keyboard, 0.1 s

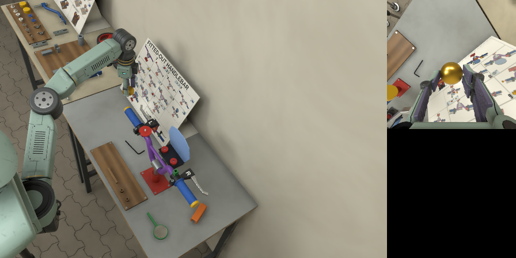R -132 1073 1043, 5 100 -1, 14 1 99, 48. Base. Camera 1263, 11 78 62, 99 -14 0

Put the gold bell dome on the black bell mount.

> d12 r13 s20 e2 x9
